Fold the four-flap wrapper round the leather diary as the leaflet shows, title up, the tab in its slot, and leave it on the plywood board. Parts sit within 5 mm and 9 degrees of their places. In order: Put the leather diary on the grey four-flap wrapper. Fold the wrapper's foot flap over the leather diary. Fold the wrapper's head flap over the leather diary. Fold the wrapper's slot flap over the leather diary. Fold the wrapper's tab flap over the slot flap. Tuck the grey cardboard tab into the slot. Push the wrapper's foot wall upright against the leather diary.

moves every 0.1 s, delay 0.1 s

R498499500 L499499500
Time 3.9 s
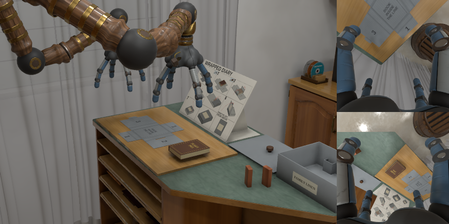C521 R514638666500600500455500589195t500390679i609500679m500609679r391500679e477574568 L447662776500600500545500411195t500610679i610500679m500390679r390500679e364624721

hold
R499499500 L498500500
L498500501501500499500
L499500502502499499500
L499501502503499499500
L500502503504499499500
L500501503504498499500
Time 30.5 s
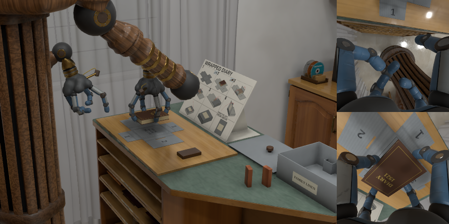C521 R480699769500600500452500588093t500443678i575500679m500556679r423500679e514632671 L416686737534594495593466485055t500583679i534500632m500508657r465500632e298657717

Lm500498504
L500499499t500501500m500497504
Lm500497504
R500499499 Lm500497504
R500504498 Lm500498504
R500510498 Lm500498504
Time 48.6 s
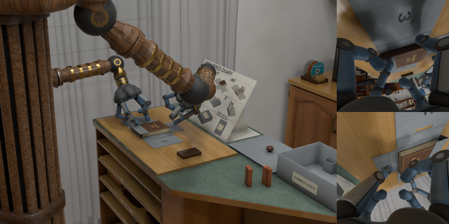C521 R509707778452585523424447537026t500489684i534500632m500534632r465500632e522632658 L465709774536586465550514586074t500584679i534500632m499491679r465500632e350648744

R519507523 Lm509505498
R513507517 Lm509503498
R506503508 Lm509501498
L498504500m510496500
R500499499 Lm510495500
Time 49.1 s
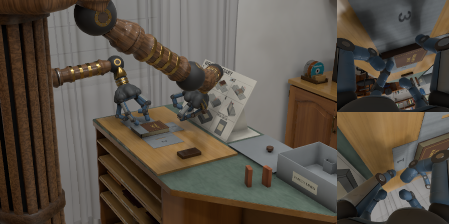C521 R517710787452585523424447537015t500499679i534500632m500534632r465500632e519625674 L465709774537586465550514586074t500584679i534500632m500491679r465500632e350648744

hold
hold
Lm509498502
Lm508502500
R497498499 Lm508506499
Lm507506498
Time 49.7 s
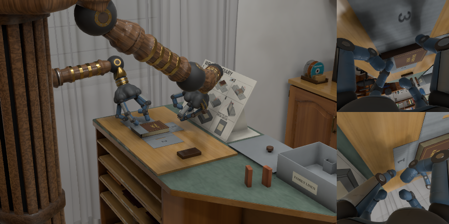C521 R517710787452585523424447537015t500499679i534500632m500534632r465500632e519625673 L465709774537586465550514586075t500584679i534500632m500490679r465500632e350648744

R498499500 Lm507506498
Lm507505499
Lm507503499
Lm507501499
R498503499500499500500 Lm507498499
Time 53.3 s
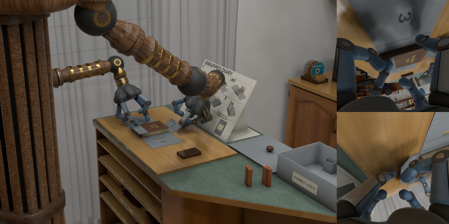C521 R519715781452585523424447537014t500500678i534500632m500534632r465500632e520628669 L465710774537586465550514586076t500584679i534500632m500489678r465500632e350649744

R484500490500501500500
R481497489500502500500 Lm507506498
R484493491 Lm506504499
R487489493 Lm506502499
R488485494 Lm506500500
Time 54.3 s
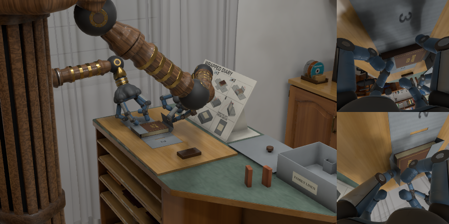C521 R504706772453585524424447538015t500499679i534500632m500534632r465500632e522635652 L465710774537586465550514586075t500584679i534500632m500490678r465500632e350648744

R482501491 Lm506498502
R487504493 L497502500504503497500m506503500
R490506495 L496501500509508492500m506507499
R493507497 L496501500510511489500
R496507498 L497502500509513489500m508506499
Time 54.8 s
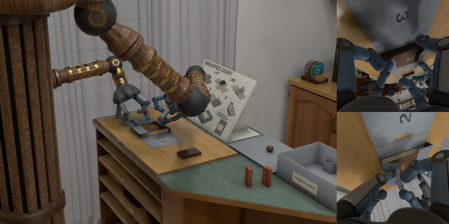C521 R496707768452585524424447538014t500501678i534500632m500534632r465500632e520639647 L465709774540586468555506583074t500584679i534500632m499490679r465500632e347650742

R499505499t500499501 L499502500506515491500m507500500
R501503500 L500501501503517494500m506494502
R501502501 L501502501500517497500m505494501
Rt500498501 L501502501499517501500m503494501
Rt500497502 L501502500498516503500m502492502
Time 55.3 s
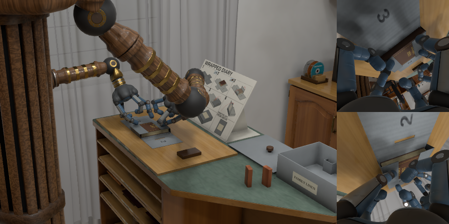C521 R495710768452585523425447538013t500502678i534500632m500534632r465500632e519640648 L465709774542582462576491565070t500584679i534500632m502495677r465500632e347648745

L502501500497513505500m501489505
R500495498 L501501499498509504500m500487507
R501489497t500501499 L499500498m500489506
R502488489500503500500t500497501 L497501497m499492505
R502491476500508500500t500499500e500508471 Lt500501500
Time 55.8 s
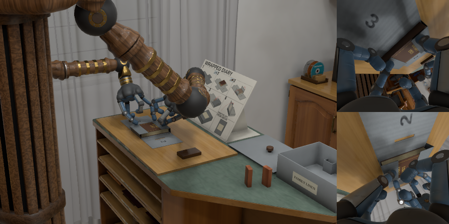C521 R496708768452585523425447538014t500501679i534500632m500534632r465500632e519640647 L466709774529583452587498549075t500585679i534500632m500490678r465500632e357639753

R501493466500512500500 Lt500503500m501497503
R501495462500513500500 L498501497t500505501m503499502
R500497462500513500500e474526456 Lt500506501m505500501
R498499464499513500500 Lm505498502
R496500466499512500500e479515462 L498502499t500501500m505496503
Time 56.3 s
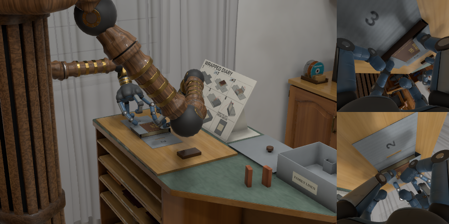C521 R498704750459585534434447553015t500500679i534500632m500534632r465500632e512650623 L465709773529583452587498549078t500590679i534500632m500492678r465500632e356640753

R496501466499512500500e493502460
R495504465499512501500e502493457
R494506463499512501500e506488455
R492506464499512500500e509483456
R490507466499512500500e511480460
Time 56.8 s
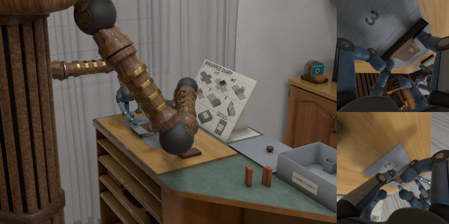C521 R496705732469585543450447568015t500500679i534500632m500534632r465500632e506652597 L465709773529583452587498549079t500591679i534500632m500493679r465500632e356640753

R491507473499509501500e510482470
R495504486500504501500e507490487
hold
hold
R499500500499500500500
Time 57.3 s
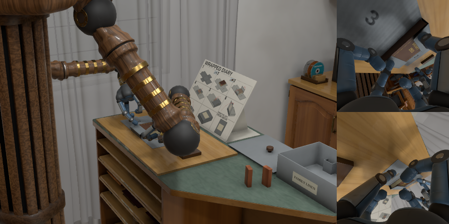C521 R493708721475584547460446574015t500500679i534500632m500534632r465500632e509645583 L465709773529583452587498549079t500591679i534500632m500493679r465500632e356640753

hold
hold
hold
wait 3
R499509501e508495503
R498518501e514490505
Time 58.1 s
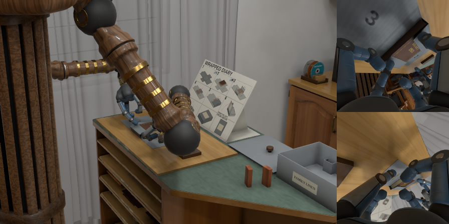C521 R493708721475585546460447575015t500500679i534500632m500534632r465500632e509645584 L465709773529583452587498549079t500591679i534500632m500493679r465500632e356640753

R498516501e513491505
R498510501e511493505
R498505501e511494505
R497502502e509494506
R497500503e506497505
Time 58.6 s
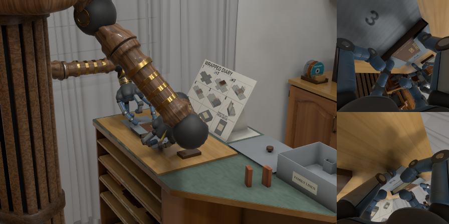C521 R492716722475585546460447575015t500500679i534500632m500534632r465500632e516640586 L465709773529583452587498549079t500591679i534500632m500493679r465500632e356640753

R497500504e502500505 Lt500489498m500494501
R497500504e500502505 Lt500486498
R497499503e500502504 Lt500485497m500493501
Re500502503 Lt500493499m502492502
R498498501 Lt500503502m503492504
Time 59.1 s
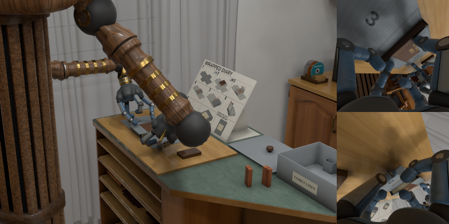C521 R492716723475585546460447575015t500500679i534500632m500534632r465500632e517640588 L465710773529583452587498549067t500578677i534500632m499491677r465500632e356640753

R498497501 Lt500504502m504495504
R498495501
R498492502t500502499 Lt500508500m501501501
R497489503 Lt500511500m502502501
R496484504 Lt500512500
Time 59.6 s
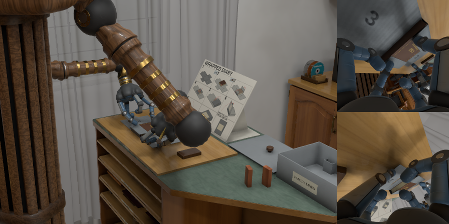C521 R491714724475585546460447575017t500497680i534500632m500534632r465500632e518640588 L465709773529583452587498549071t500581679i534500632m499491678r465500632e356640753

R495479507501500500500t500504497 Lt500510500m503499501
R493479510t500505497 Lm504497502
R491480513t500506496 Lt500499500m504494502
R490482515
R491485513t500504498
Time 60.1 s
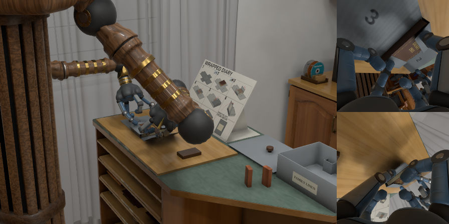C521 R490704727475585547460447575015t500500678i534500632m500534632r465500632e520639591 L465709773529583452587498549082t500595679i534500632m500493678r465500632e356640753

R499494498t500501500
R508504482
R511515477t500499501
R509524480t500497502
R504531490
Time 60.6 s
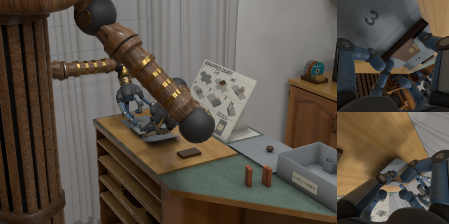C521 R491703724475585547460447575012t500503677i534500632m500534632r465500632e520637588 L465709773529583452587498549081t500592679i534500632m499491678r465500632e356640753

R499531499
R497519502
hold
hold
hold
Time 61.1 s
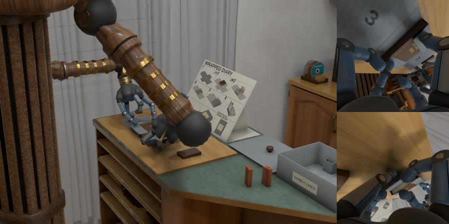C521 R492715722474585547460447575014t500500679i534500632m500534632r465500632e518639587 L465709773529583452587498549081t500592679i534500632m499492678r465500632e356640753

R493499511
R487496523
R486482525e499510525
R487466523
R484463525503500501500
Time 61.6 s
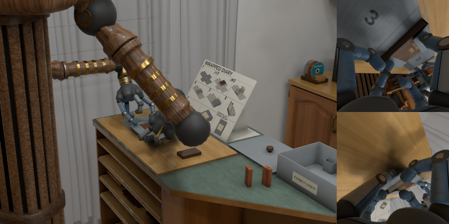C521 R488712730474585547460447575014t500500679i534500632m500534632r465500632e517642594 L465709773529583452587498549081t500592679i534500632m499492678r465500632e356640753

R481469531506500502500
R480479535508500504500
R479490537510500505500
R480502535512501505500
R482510530512501505500
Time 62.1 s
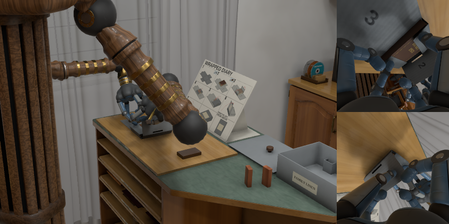C521 R479698748470578555463437568015t500500679i534500632m500534632r465500632e515647606 L465709773529583452587498549081t500592679i534500632m500491678r465500632e356640753

R489509516508500504500
R498505500 Lt500491500m502498501
R507505483503500501500 Lt500486500m504497502
R515508470506500503500m500501502 Lt500483500m504496502
R516517469506500503500 Lm505495503
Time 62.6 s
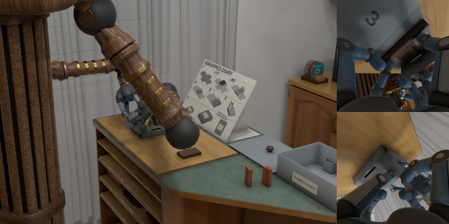C521 R475701753465568565468426560014t500500679i534500632m500534632r465500632e511650604 L465709774529582451587498549074t500585679i534500632m499492678r466500632e356640753

R512525476504500502500 Lt500499501m506494504
R505521489502500501500 Lt500509501m505492504
R500510498m500500499 Lt500515500m504491505
R496500504 Lt500519498m503489505
R495493508e497505508
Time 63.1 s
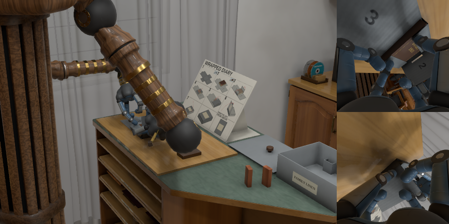C521 R481710744463561570471421554014t500500679i534500632m500534632r465500632e511647592 L465709773529583452587498549073t500584680i534500632m501491679r465500632e356640753

R493491510500500500500
R492493511
R492497512
R492500512 Lt500487501m499499500
R493504510 Lm499498500
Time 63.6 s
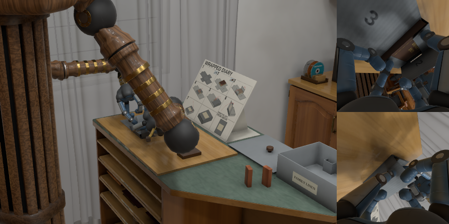C521 R478707749463562570471421554015t500500679i534500632m500534632r465500632e509650597 L465709774529583452587498549087t500598678i534500632m501491679r465500632e356640753

R494505508 Lm499497500
R496505504 Lm500496502
R499504500t500498501 Lm502494503
Rt500497501 Lt500500501m503496503
Lt500499501m504497503
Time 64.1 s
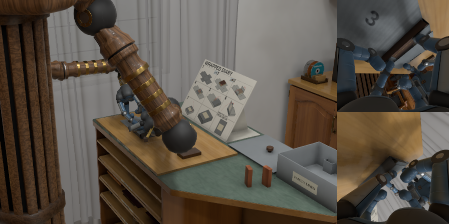C521 R476710753463562570471421554012t500502678i534500632m500534632r465500632e508651600 L465710774529583452587498549074t500585679i534500632m499491677r465500632e356640753

R500500499t500496502 Lm505498502
Lt500500499m506497503
Lt500500499m506495503
Rt500496503 Lm506493504
Rt500495503 L499501500m506491504
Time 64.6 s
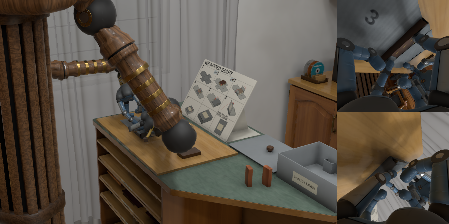C521 R476710753463561570471421554012t500502677i534500632m500534632r465500632e508651600 L465709773529583452587498549072t500585679i534500632m500492678r465500632e356640753

Rt500494503 L499494501505500498500m506489504
L498488503509501496500m506490503e487508495
L494488507510503496500m503494501e488505497
Rt500493504 L490491511509506497500m497502499
Rt500493504 L486494516509508497500m495506498
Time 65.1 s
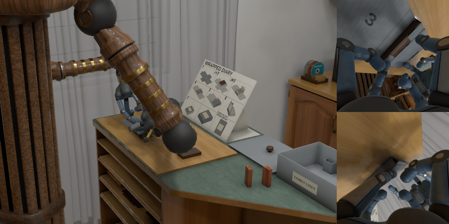C521 R476710753463561570471421554013t500502678i534500632m500534632r465500632e508652600 L464706775531586460588490547082t500584678i534500632m506483681r465500632e352642751

Rt500493504 L484495519511509497500m496507498
L483495520512510496500m498505498
Rt500492504 L484496521512510497500
L485497523512510497500
Rt500492504 L486499523511510497500
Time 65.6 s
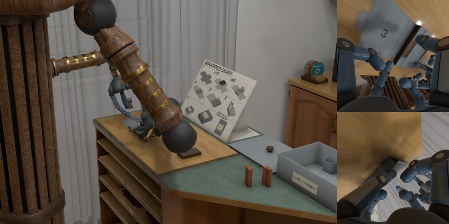C521 R476710753463561570471421554013t500501678i534500632m500534632r465500632e508651600 L456703787531591473593476527075t500584678i534500632m501490679r465500632e344641754

L487501523511510497500
Rt500491504 L489503523512510497500
L490504524512509496500
L491505523512509496500
L493506520511508497500
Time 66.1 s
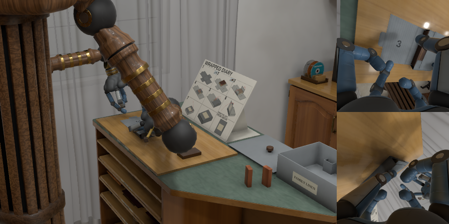C521 R476710753463561570471421554014t500501678i534500632m500534632r465500632e508651600 L450705801533593487594467502075t500584678i534500632m500490679r465500632e337639756

L495505516508506498500
Rt500491505 L497503508504503499500
L499501502502501500500
hold
R499502499
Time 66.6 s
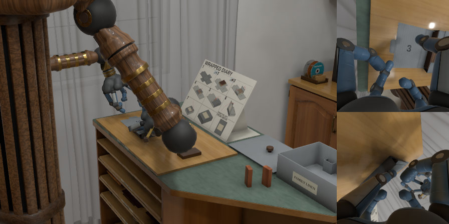C521 R476710753463561570471421554014t500501678i534500632m500534632r465500632e508651600 L448707808535593495593464489075t500584678i534500632m500490679r465500632e335639756

Rt500490504
L499499499
Rt500490505 L500504498e504503497
R500501500t500491505 L502513496500500499500
R500502500500499500500t500491505 L503517495
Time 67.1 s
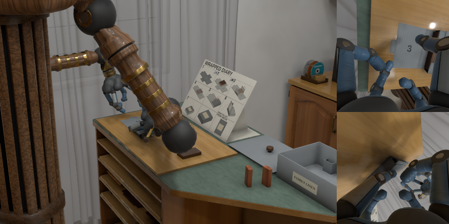C521 R476710753463561570471421554014t500500678i534500632m500534632r465500632e508651600 L448708808535593496593464489075t500584678i534500632m500490679r465500632e335639755

Rt500490505 L501513496
L500508497
L500504498
L500501498
L500500497
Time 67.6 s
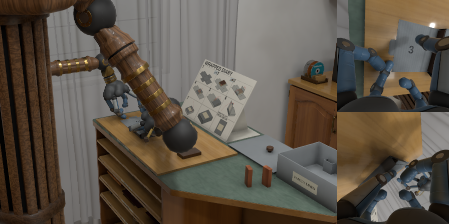C521 R476709753462561570471421554014t500500679i534500632m500534632r465500632e509651601 L450714806536593496593464489075t500584678i534500632m500490679r465500632e336641753

R500502499 L501500496
L501499496
L501498497m498501500
Rt500489505 L501498497m496502499
L501497498m494504499
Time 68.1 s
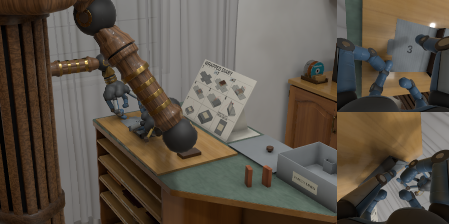C521 R476709753462561570471421554014t500500679i534500632m500534632r465500632e509651600 L450715805536593496593464489076t500584678i534500632m502489679r465500632e336642753

L500495498m492506497
L501491497m491507496
L501488495m490509495
L503484492502500501500m490509494
L506480489507500504500m490509494
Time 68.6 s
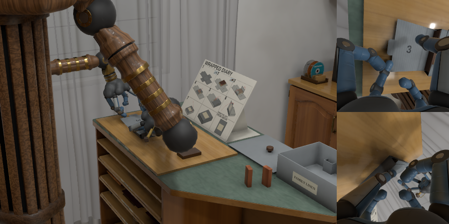C521 R476709753462561570471421554014t500500679i534500632m500534632r465500632e509651600 L450711805536593496593464489075t500584678i534500632m501490679r465500632e335641754

L508478485511500507500m494505497
L508478485514500508500m505496502
L508479483515500509500m507494504
L509480482516500509500m506494504e515495504
L510483481516500509500e518492507
